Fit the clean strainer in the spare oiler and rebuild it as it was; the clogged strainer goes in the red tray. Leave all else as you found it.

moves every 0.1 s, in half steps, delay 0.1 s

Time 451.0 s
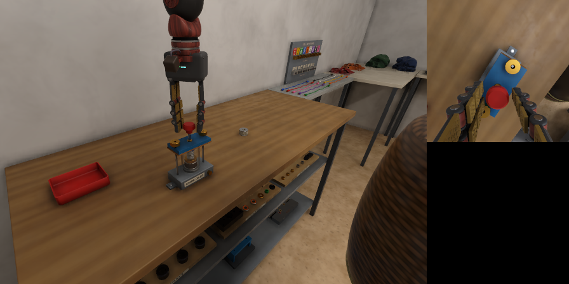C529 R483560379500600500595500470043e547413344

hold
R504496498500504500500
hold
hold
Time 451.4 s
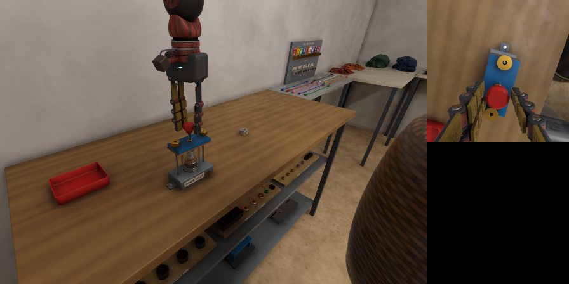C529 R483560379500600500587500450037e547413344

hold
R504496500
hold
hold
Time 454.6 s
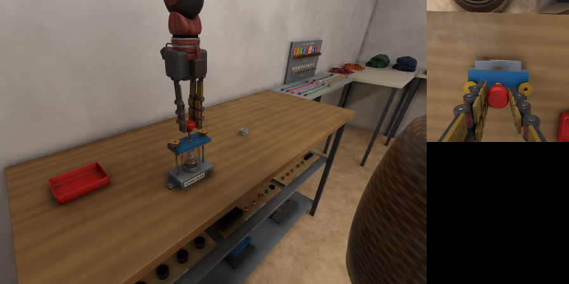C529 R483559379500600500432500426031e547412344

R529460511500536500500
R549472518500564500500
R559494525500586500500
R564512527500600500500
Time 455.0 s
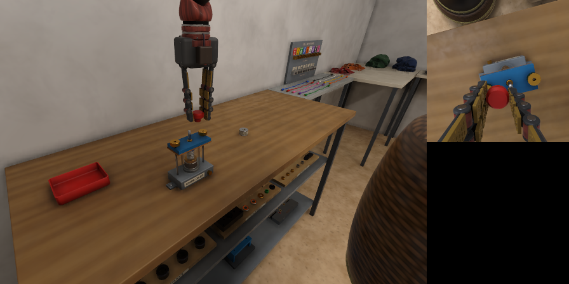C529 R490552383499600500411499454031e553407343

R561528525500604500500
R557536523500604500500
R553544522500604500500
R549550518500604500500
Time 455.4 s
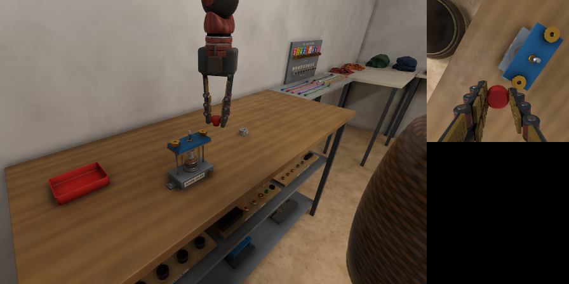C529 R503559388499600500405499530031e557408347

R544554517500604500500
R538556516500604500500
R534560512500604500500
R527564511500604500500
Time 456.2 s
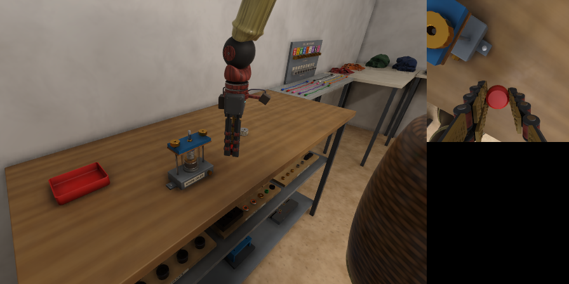C529 R515588394500600500528500596031e553423360

R506550499500538502500
R504530500
R504510500
Re481502512
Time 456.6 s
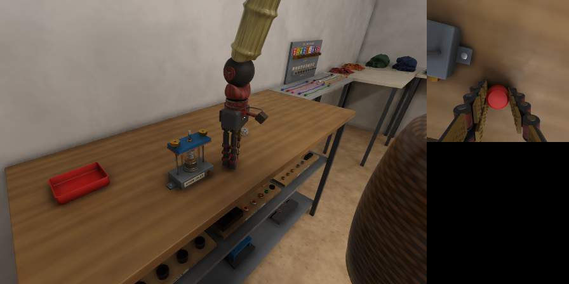C529 R516598394500600500550500587031e549432364

hold
Re485502508
hold
hold
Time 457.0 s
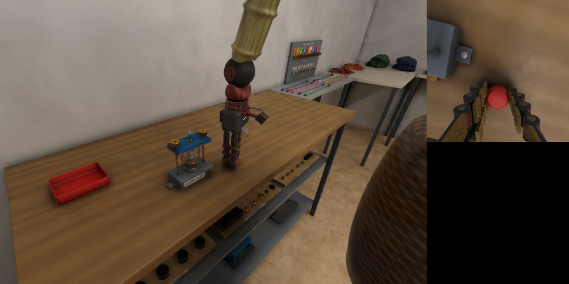C529 R516598394500600500550500587031e548432366

R502496500
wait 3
R504496498500500500512
hold
hold
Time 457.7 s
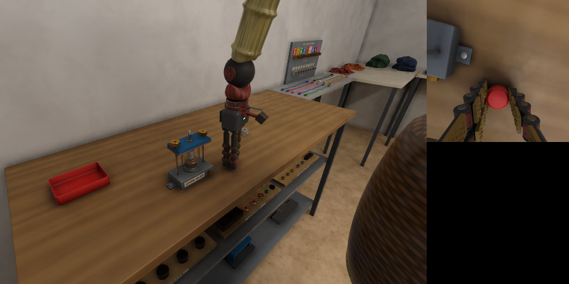C529 R516598394500600500550500587031e548432366

R502496500
hold
hold
hold
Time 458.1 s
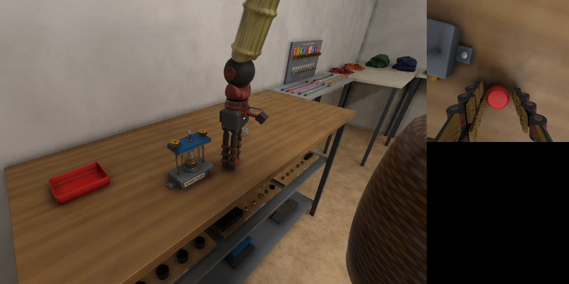C529 R516598394500600500549500587043e548432366

R502478500
R502454498500502500492
R500438498502530500500
R500434498500566500500
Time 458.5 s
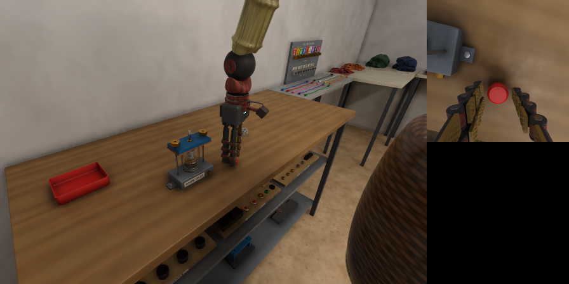C529 R516592394500600500552500585043e550428364

R496438497498592500500
R492444497498604500500
R489450495500608500500
R483448494500608500500
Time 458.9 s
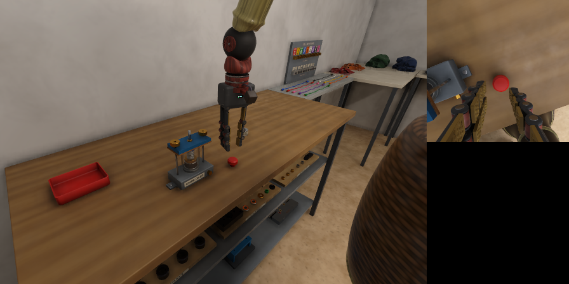C529 R514579394500600500595500531035e554419359

R481450492498608500500
R477452493498608502500
R475456491500608502500
R469458492500610500500
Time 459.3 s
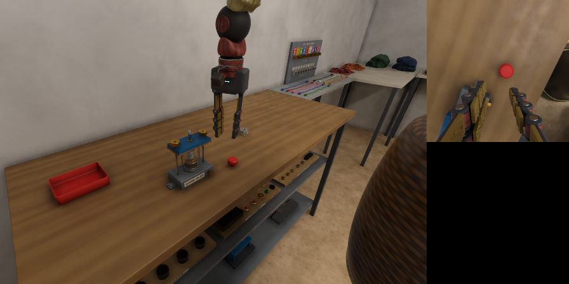C529 R509569392500600500588500452035e555413355

R465462490498610500500
R464466488498608500500
R460472487500608502500
R456478487500608502500
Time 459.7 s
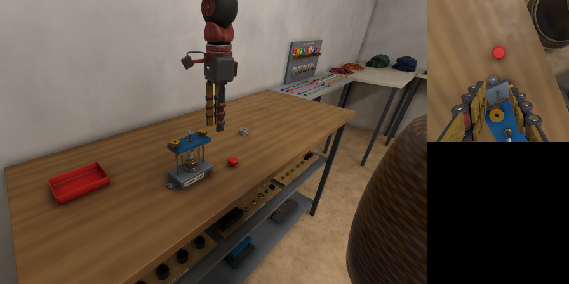C529 R501562390500600500525500403035e554410351

R462494488498590500500
R469510490500566500500
R479522494500538502500
R494524497500514502500
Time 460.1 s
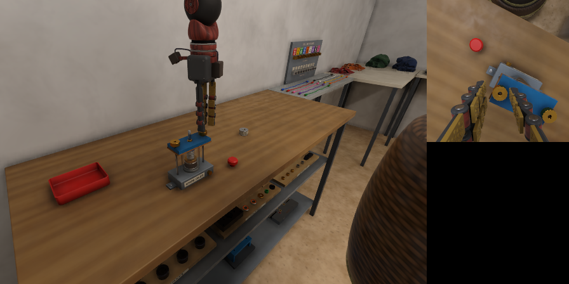C529 R492563388501600500466500406035e550412349

R504518500
R506512499
R504504500
R502500498
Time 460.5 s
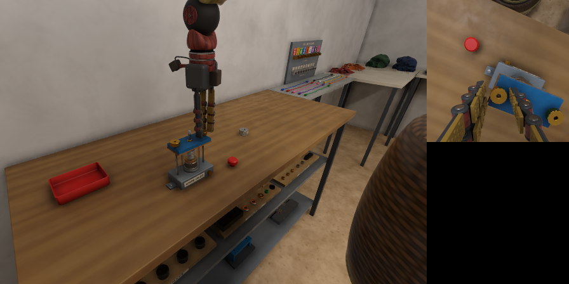C529 R492567388500600500463500407035e548415350

hold
hold
hold
R504496498500500500475
hold
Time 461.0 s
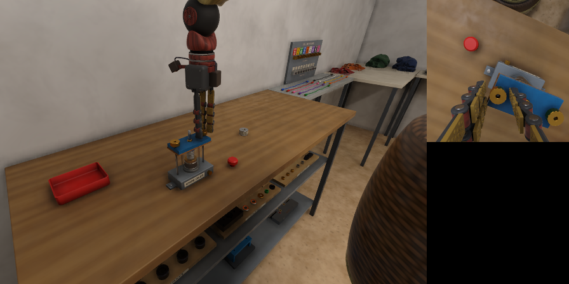C529 R492567388500600500464500407035e548415350

hold
R502496500
hold
hold
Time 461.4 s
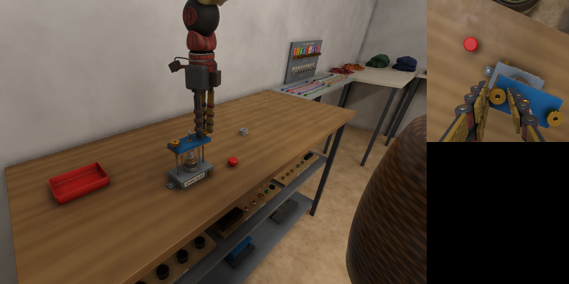C529 R492567388500600500464500407025e548415350

hold
hold
hold
hold
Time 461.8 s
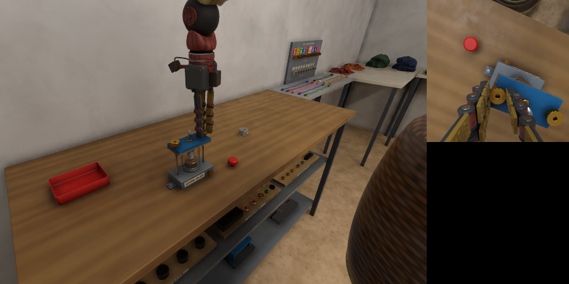C529 R492567388500600500464500407024e548415350

R504496500500494500500
R504496500500452500500
R504496500500406500500
R504496500500384500500
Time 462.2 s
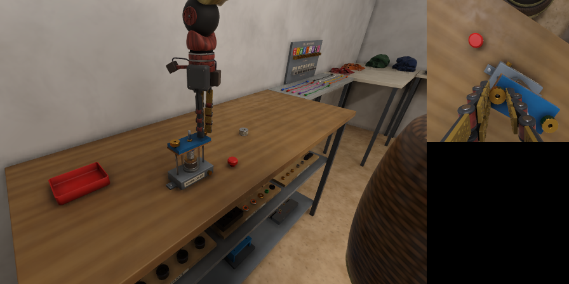C529 R492567388500600500488500401024e548415350

R502496500500380500500
R502496500500380500500
R502496500500380500500
R502496500502380500500
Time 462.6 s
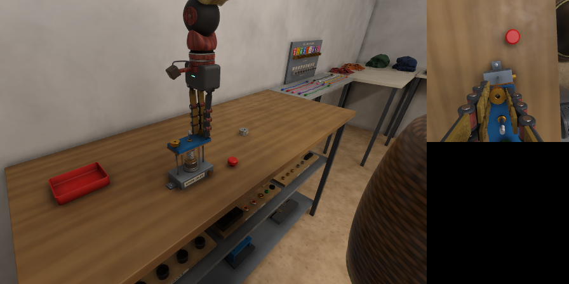C529 R492567387500600500570500428024e548415350

R502496500502382500500
R502496500500382500500
R502496500500380500500
R502496500500380500500
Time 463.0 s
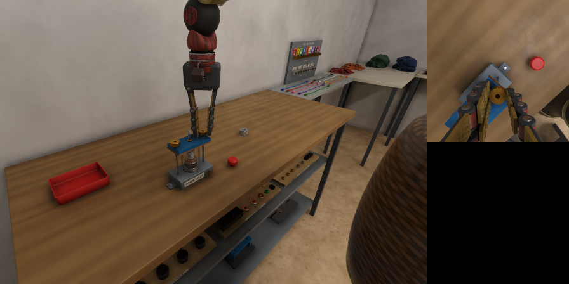C529 R492567388500600500600500510024e548415350

R502496500502380500500
R502496498502380500500
R502496498502380500500
R502496498502382500500
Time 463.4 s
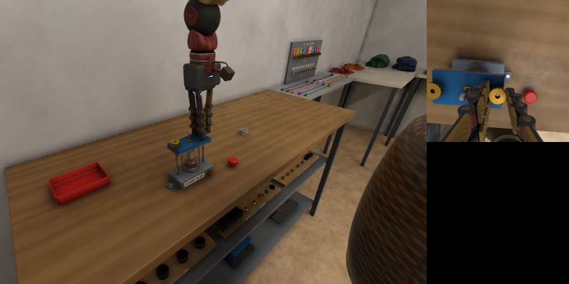C529 R492567388500600500554500584024e548415350

R502496498502382500500
R502496498502380500500
R502496498502380500500
R502496498502380500500
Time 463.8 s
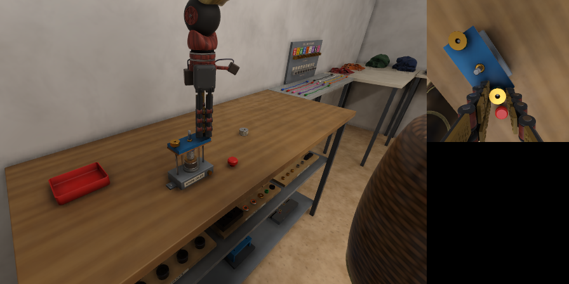C529 R492567388500600499468500595024e548415350

R502496498502380500500
R502496498502380500500
R502496498502380500500
R502496498502380500500
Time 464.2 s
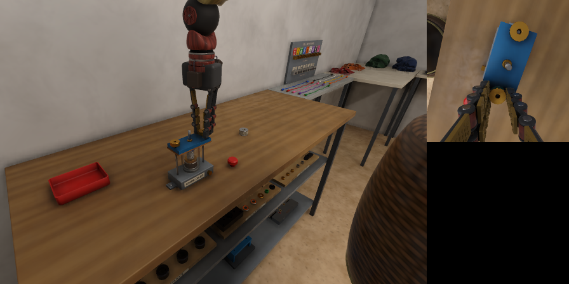C529 R492567388500600500406500534024e548415350

R504496498500380500500
R504496498500380500500
R504496498500390500510
R504496498500432500500
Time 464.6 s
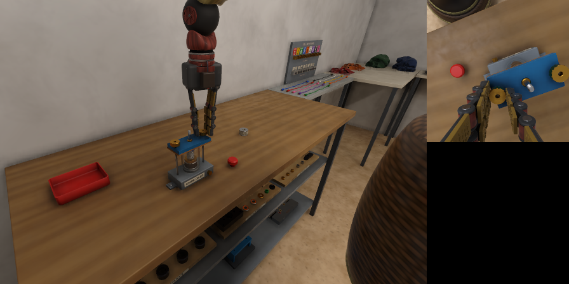C529 R492567388500600500415500448024e548415350

R504496498500474500500
hold
hold
hold
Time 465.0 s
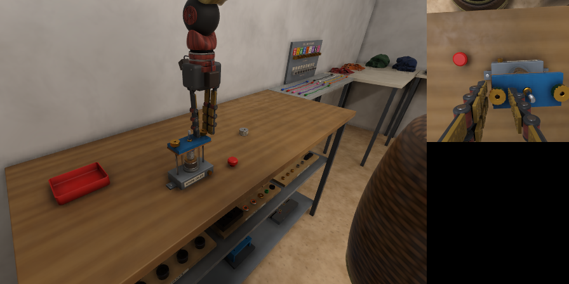C529 R492567387500600500427500431034e548415350

R502498502500510500500
R502496500500550502500
R502496500500594502500
R504496500500616500500
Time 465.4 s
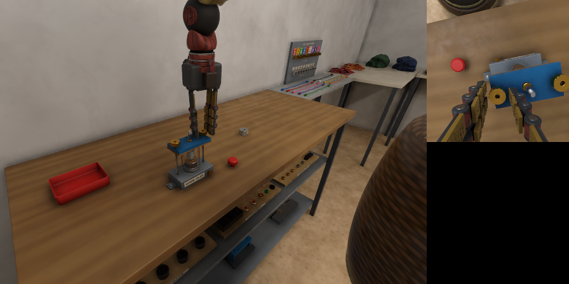C529 R492567388500600500412500452034e548415350

R504498498500620500500
R502496498500620502500
R502496500500618502500
R504496500498618500500
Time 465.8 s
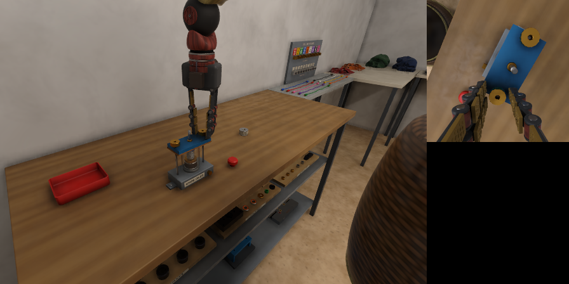C529 R492567388500600501413499549034e548415350

R504496500498620500500
R502496500500620500500
R502496500500618500500
R504498498500618502500
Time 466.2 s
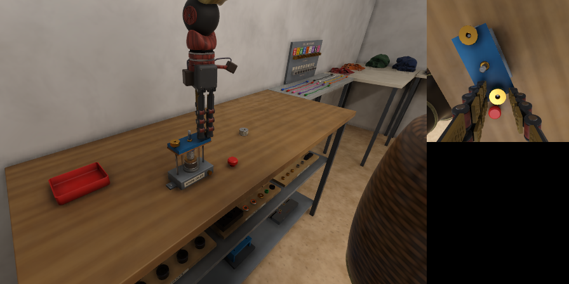C529 R492567388500600500484500599034e548415350

R504498500500620502500
R504496500498620500500
R504496500498620500500
R502496500500620500500
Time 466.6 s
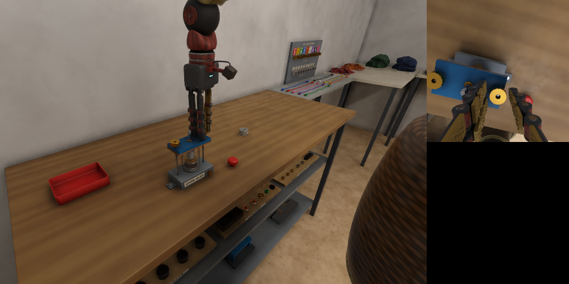C529 R492567388500600500567500574034e548416350

R502496498500618500500
R502496498500618502500
R504496498500620502500
R504496500500620502500
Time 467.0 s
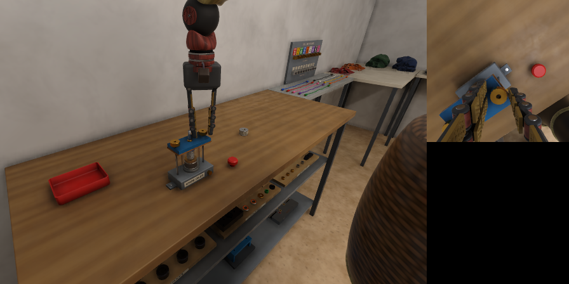C529 R492567387500600500600500493034e548415350

R504496500500610500500
R504496500498568500500
R502496500500524500500
R502498500500504500500
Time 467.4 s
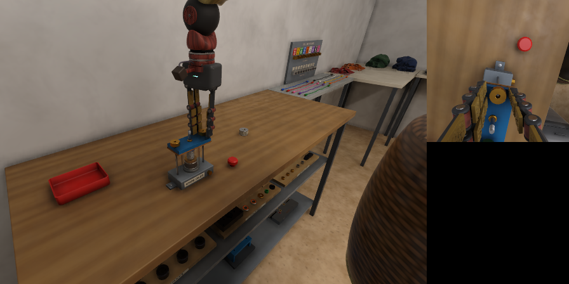C529 R492567388500600500583500444034e548416350

hold
R504496498
hold
hold
